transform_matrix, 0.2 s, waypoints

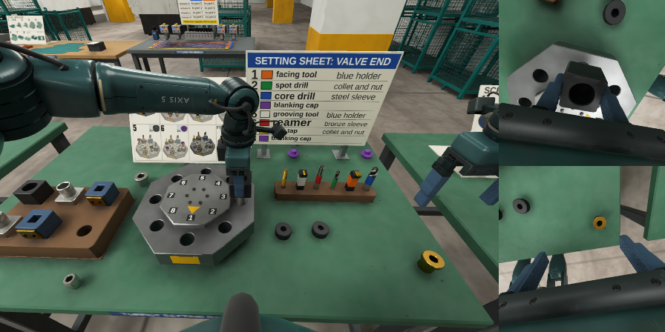R 352 -370 225, 0 0 -100, 0 -100 0, 110. L 480 8 145, -1 1 -100, -100 5 1, 52. Base. Head -2 40. Camera 114 -2 506, 76 -2 -64, -3 -100 0
right matrix: 1.000 0.000 0.000 0.352 0.000 -1.000 0.000 -0.370 0.000 0.000 -1.000 0.225; gripper: 0.110
left matrix: -0.053 -0.999 -0.006 0.480 -0.999 0.053 0.005 0.008 -0.005 0.006 -1.000 0.145; gripper: 0.052
base: 0.000 0.000 0.000
head: -0.030 0.701

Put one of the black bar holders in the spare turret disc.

left matrix: -0.053 -0.999 -0.001 0.481 -0.999 0.053 0.005 0.008 -0.005 0.002 -1.000 0.125; gripper: 0.042
